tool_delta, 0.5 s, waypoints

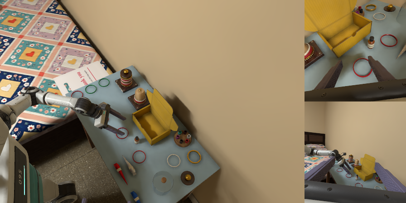R -91 745 132, 4 7 100, 100 0 -4, 128. L -92 1063 586, 69 72 -1, -1 0 -100, 83. Base. Camera 1871, 6 81 58, 100 -7 0

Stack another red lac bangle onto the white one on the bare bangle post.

R500500500 L498522501499500501500
